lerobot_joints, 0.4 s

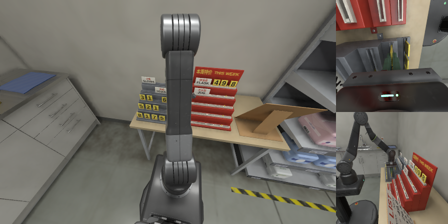R joints -14 36 98 0 46 103, 500 40 107, 0 0 -100, -100 -1 0, 4. Torso joints 460. Base. Camera -90 15 702, 67 12 -73, 18 -98 0
{"j1.pos": -13.6, "j2.pos": 36.0, "j3.pos": 98.1, "j4.pos": 0.1, "j5.pos": 45.8, "j6.pos": 103.1, "grip.pos": 3, "t1.pos": 460.2, "forward.pos": 0.0, "left.pos": 0.0, "turn_left.pos": 0.0}

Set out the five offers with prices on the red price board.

{"j1.pos": -12.6, "j2.pos": 31.1, "j3.pos": 95.4, "j4.pos": 0.1, "j5.pos": 53.4, "j6.pos": 102.2, "grip.pos": 0, "t1.pos": 460.2, "forward.pos": 0.1, "left.pos": -0.1, "turn_left.pos": 0.0}
